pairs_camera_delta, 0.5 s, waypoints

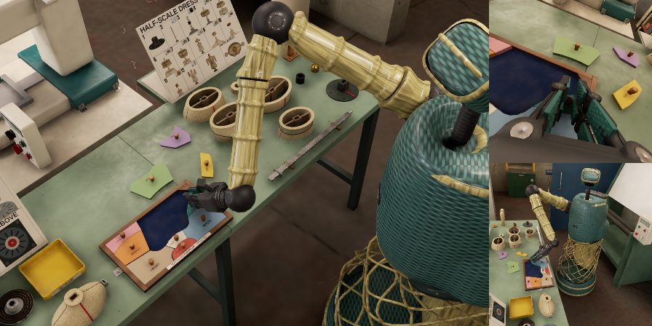R -159 106 1719, -64 5 77, 58 -62 52, 13. Camera 2176, -2 -65 -76

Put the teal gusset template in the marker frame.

position x=+0 y=-1 z=-1 rotation rx=-0.1 ry=+0.0 rz=+0.0 grip=+40
